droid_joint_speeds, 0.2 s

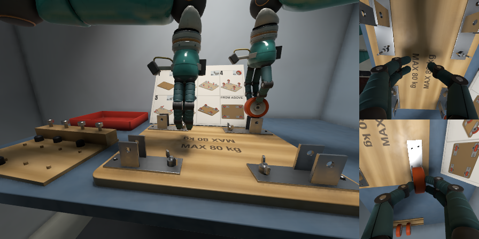R joints 110 55 -67 84 88 -99 53, 587 -174 130, 8 -9 -99, 100 -1 8, 19, tips 0 -17 144, 12 19 147, -12 19 147. L joints 112 46 -73 101 -85 91 81, 470 35 83, 0 1 -100, 100 1 0, 34, tips 0 26 146, 12 -25 147, -12 -25 147. Torso joints 400. Base. Camera 190 12 156, 96 12 -25, 13 -99 0

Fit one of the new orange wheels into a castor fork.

[-0.01, 0.01, 0.00, 0.01, 0.00, 0.00, 0.00, 0.97, 0.000, 0.000, 0.000, 0.000, 0.000, 0.000, 0.000, 0.000, 0.000, 0.00, 0.00, 0.00, 0.01, 0.00, 0.00, 0.01, 0.73, 0.000, 0.000, 0.000, 0.000, 0.000, 0.000, 0.000, 0.000, 0.000, -0.001, 0.000, 0.000, 0.00]
